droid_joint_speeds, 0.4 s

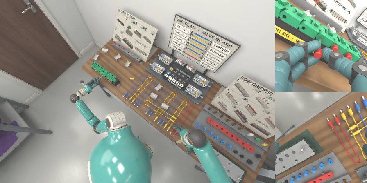R joints 126 39 -55 103 112 -108 8, 372 11 1088, 0 0 -100, 0 100 0, 126, tips 0 -75 146, 12 74 147, -12 74 147. L joints -8 6 116 102 -74 86 -118, -16 663 918, 88 45 -16, 46 -73 51, 1, tips 0 8 145, 12 -10 147, -12 -9 146. Torso joints 405. Base. Camera 171 66 1905, 8 36 -93, 93 -35 -6

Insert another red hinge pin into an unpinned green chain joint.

[-0.01, 0.00, 0.00, 0.01, 0.00, 0.01, 0.00, 0.00, 0.000, 0.000, 0.000, 0.000, 0.000, 0.000, 0.000, 0.000, 0.000, 0.08, 0.07, -0.06, 0.04, -0.13, -0.07, 0.06, 1.00, 0.000, 0.000, 0.000, 0.000, 0.000, 0.000, 0.000, 0.000, 0.000, 0.003, 0.000, 0.000, 0.000]
